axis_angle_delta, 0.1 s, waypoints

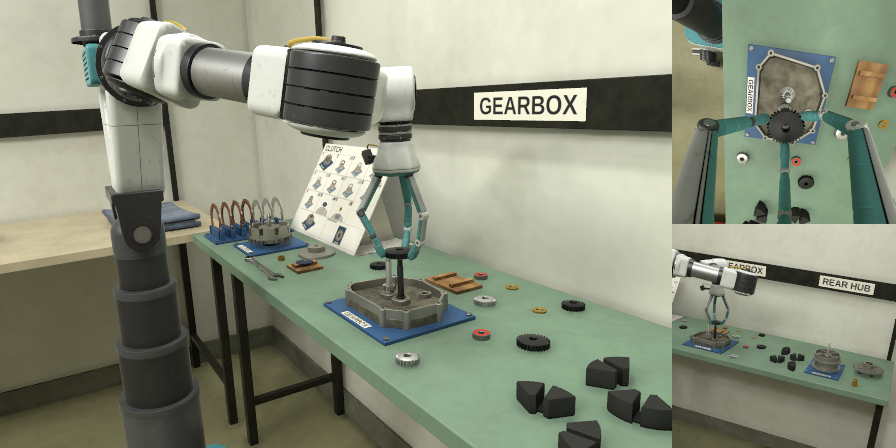R 422 -293 130, 0 0 -100, 93 -36 0, 52, tips 0 -30 199, 31 17 200, -26 17 199. Base. Camera -118 -1145 416, 43 88 -22, 89 -45 -6

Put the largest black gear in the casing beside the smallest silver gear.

position: 0.0 -0.1 -0.9; rotation: -0.44 -0.52 0.74 0.8; gripper: 3.7; thumb: 0.0 1.7 -0.4; index: -2.8 -1.5 -0.9; middle: 2.3 -1.1 -0.8
base: 0.0 0.0 0.0
